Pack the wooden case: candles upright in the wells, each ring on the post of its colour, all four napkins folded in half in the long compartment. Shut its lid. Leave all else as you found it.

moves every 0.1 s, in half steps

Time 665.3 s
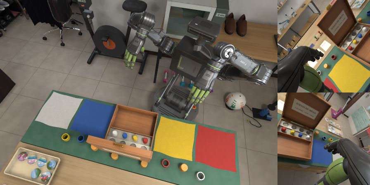C557 R504674414500600501442501419096t515488623i521606624m504606625r487607622l472604602e502667496 L575670360500600500558500581096t515512623i521394624m504394625r487393622l472396602e656660379

R502498501 L502498501
B503498497
B512493488
B524486476
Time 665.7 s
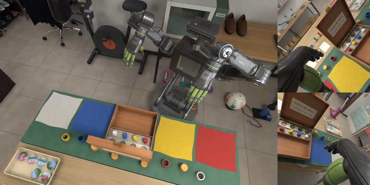C557 R501673415500600501440500420096t515488623i521606624m504606625r487607622l472604602e500667496 L571669360500600500560500580096t515512623i521394624m504394625r487393622l472396602e652660377

B536480466
B545474458
B550470452
B552468449
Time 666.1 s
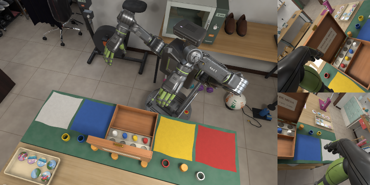C557 R471674421501600501430501429096t515488623i521606624m504606625r487607622l472604602e484667501 L533670357501600500570499571096t515512623i521394624m504394625r487393622l472396602e621660365

B552469448
B549471451
B542475458
B534480467
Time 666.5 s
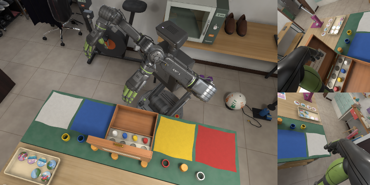C557 R444674432501600501421501439096t515488623i521606624m504606625r487607622l472604602e467667511 L496670361501600500579499561096t515512623i521394624m504394625r487393622l472396602e583660356

B524486477
B512493489
hold
hold
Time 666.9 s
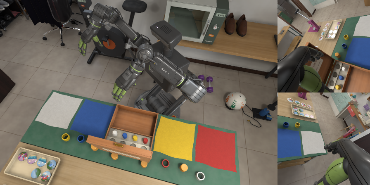C557 R439674436501600501419501441096t515488623i521606624m504606625r487607622l472604602e462667514 L489669362500600500581500558096t515512623i521394624m504394625r487393622l472396602e571660354

hold
hold
hold
hold
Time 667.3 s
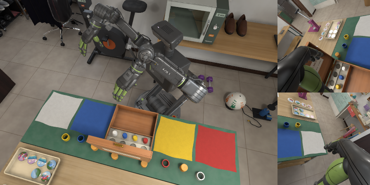C557 R438674435501600501419501441096t515488623i521606624m504606625r487607622l472604602e462667514 L489670362501600500581499558096t515512623i521394624m504394625r487393622l472396602e571660354

hold
hold
hold
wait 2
Li501500500r500513502l500503502
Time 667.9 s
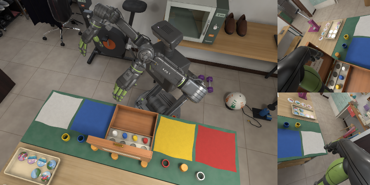C557 R439674435501600501419501441096t515488623i521606624m504606625r487607622l472604602e462667514 L489670362500600500581500558096t515512623i521394624m504394625r487393622l472396602e571660354

Li502500500m501500500r500546492l502524507
Li502500500m502500500r502561468l506556494
Lr503549450l507561465
Lr502521455l504537454
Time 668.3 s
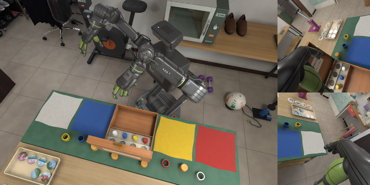C557 R439674435501600501419501441096t515488623i521606624m504606625r487607622l472604602e462667514 L489670362500600500581500558096t515512623i523394624m506394625r489456591l477452596e571660354

Lr501504476l501509465
Ll500500488
Lt500498501i501503501m500502500r500499497l501499495
L513506494498500499500t500488501i501515501m500512500
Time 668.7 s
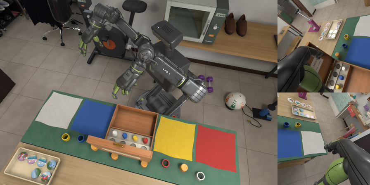C557 R439674435501600501419501441096t515488623i521606624m504606625r487607622l472604602e462667514 L489670362500600500581500558096t515512623i523395624m506394625r490460567l478462562e571660354

L530516485t500489501r500500499
L548526478497502498500t500487500i500511500m500512500
L559532473495504497500t500498500i500499500m500501500
L569536467493502496500t500487501i499505501m500507500r500500498l500500498
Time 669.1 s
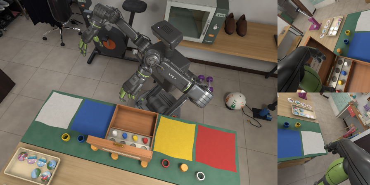C557 R439674435501600501419501441096t515488623i521606624m504606625r487607622l472604602e462667514 L498675358502600497582500557075t515498624i524409626m506407625r490460566l479461560e579664349

L577542462493502496500t500496500i500503500m500505500r500499500l500500499e571536468
L580546460494504494500i500502500r500500501
L582546461492504493500i500497499m500501500r500500501l500500501
L582546461491502495500t500489500i500504500m500506500r500500499l500500499
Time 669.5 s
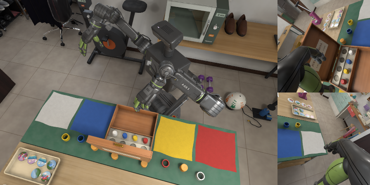C557 R439674435501600501419501441096t515488623i521606624m504606625r487607622l472604602e462667514 L515685349505600492583500556067t515494624i524411626m506412625r490460566l479461559e595674342

L579544462493502496500t500499500i500499500m500501500r500500499l500500501
L579544462494504494500t500502500i500501500r499500500
L579546462492504493500r500500501
L579546462491502495500
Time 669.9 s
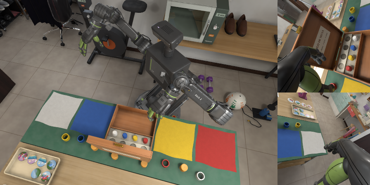C557 R439674435501600501419501441096t515488623i521606624m504606625r487607622l472604602e462667514 L532695340508599486584500554065t515492624i524412626m506413625r490460566l478461560e609688338

L579546462491502495500
L579546462492504493500
L576546460494504494500
L568550457494502494500
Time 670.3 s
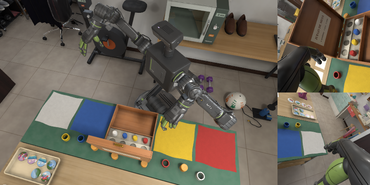C557 R439674435501600501419501441096t515488623i521606624m504606625r487607622l472604602e462667514 L550705331511597481586500552065t515493624i524413626m506413625r490460566l478461560e622705338

L561556453495502497500
L550562448497502498500
L540564442
L533568438
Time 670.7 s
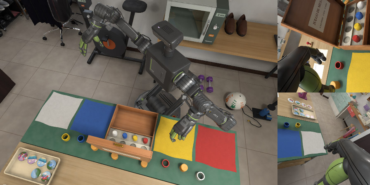C557 R439674435500600501419501441096t515488623i521606624m504606625r487607622l472604602e462667514 L561719320513597478586500551065t515493624i524413626m506413625r490460566l478461560e632722343

L528570438
L527572437e526554530
L526568438e518546528
L523562444e516536524
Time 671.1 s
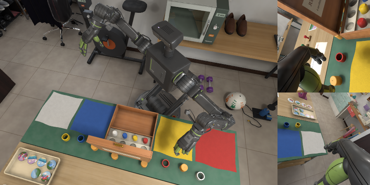C557 R439674435500600501419501441096t515488623i521606624m504606625r487607622l472604602e462667514 L568734306513597479586500551065t515493624i524413626m506413625r490460566l478461560e637733349

L521556450e515524521
L519548458e510520515
L516540463
L511534470
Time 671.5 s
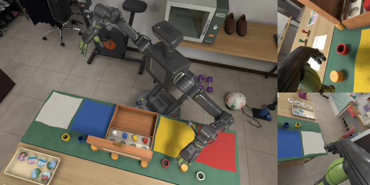C557 R439674435500600501419501441096t515488623i521606624m504606625r487607622l472604602e462667514 L572746296513597478586500551065t515493624i524413626m506413625r490460566l478461560e640738353

L509528477
L507516485
hold
hold
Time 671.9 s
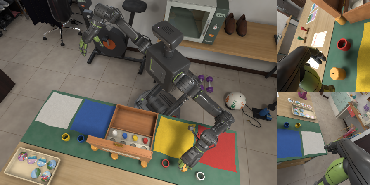C557 R439674435500600501419501441096t515488623i521606624m504606625r487607622l472604602e462667514 L574750292513597478586500551065t515493624i524413626m506413625r490460566l478461560e640739354

hold
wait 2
L496494502
hold
hold
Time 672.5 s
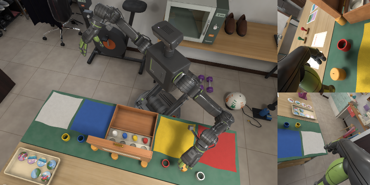C557 R439674435500600501419501441096t515488623i521606624m504606625r487607622l472604602e462667514 L574749292513597478586500551065t515493624i524413626m506413625r490460566l478461560e640738354

hold
L500514496t500495500i500504500m501504500
L501530491
L502538489501498498500i500504500m500504500e502512508
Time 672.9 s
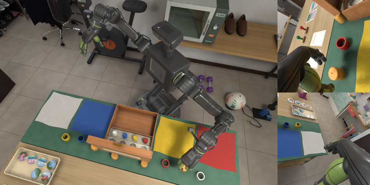C557 R439674435500600501419501441096t515488623i521606624m504606625r487607622l472604602e462667514 L574754291513597478586500551058t515489624i524416626m507417625r490460566l478461560e641739355

L500540488t500493500i500503500m500504500r500500499l501500499
L499540490t499500500i500500499m500501500r500500499l501500500
L500540496t500501500i500501500r499500500
L500534500r500500501
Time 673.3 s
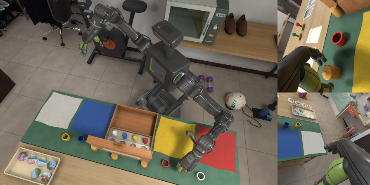C557 R439674435500600501419501441096t515488623i521606624m504606625r487607622l472604602e462667514 L574763289514597479586499551055t515488625i524417625m507418625r490460566l479461560e642741356

L499528502
hold
L499502502
hold
hold
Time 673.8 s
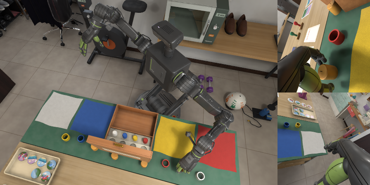C557 R439674435500600501419501441096t515488623i521606624m504606625r487607622l472604602e462667514 L574766289514597479586499551055t515489625i524418626m507418625r490460567l479461560e642742358

Lt500495500i500505500m500505500
hold
Lt500495500i500505500m500505500
Lt500496500i500505500m500505500
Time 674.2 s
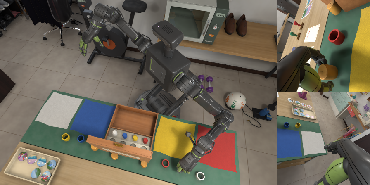C557 R439674435500600501419501441096t515488623i521606624m504606625r487607622l472604602e462667514 L574766289514597479586499551045t515484625i524423626m506423625r490460567l479461560e642742358

Lt500496500i500505500m500505500
Lt500496500i500506500m500505500
Lt500496500i500506500m500506500
Lt500496500i500506500m500506500
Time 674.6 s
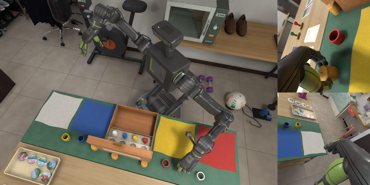C557 R439674435500600501419501441096t515488623i521606624m504606625r487607622l472604602e462667514 L574766289514597479586499551036t515480625i524430626m506429626r490460567l479461560e642742358

Lt500499500i500501500m500501500
Lt500492498i500503499m500502498r500500498l500500499
Lt501485496i499506498m500505497r500500497l500500497
Lt501482496i499508498m499508497
Lr500500497l501500497
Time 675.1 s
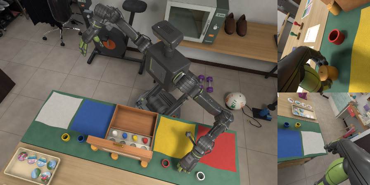C557 R439674435500600501419501441096t515488623i521606624m504606625r487607622l472604602e462667514 L574766289514597479586499551033t515478624i524430625m506430625r490460564l479461557e642742358

Li499509498m500509498r500500497l501499497
Lr500500497
Lr500500497l500500498
Lt501483496r500500497l500500498
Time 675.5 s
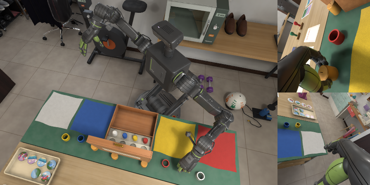C557 R439674435500600501419501441096t515488623i521606624m504606625r487607622l472604602e462667514 L574766289514597479586499551033t515478624i524431625m507430625r490460560l479460554e642742358

L497494501
L496478502t502483496r500499497l500499498e496504495
L492458505
L484444511501502503500
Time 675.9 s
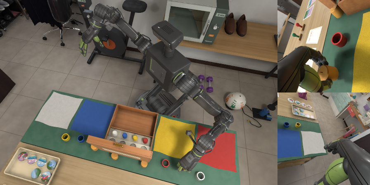C557 R439674435500600501419501441096t515488623i521606624m504606625r487607622l472604602e462667514 L573760290513597479586500551033t515478624i524431625m507430625r491459557l479459552e641741356

L474438519501506503500r499499499l500499499
L456446530502512501500
L439458538500518500500
L432468543500520500500r500498499e480472471
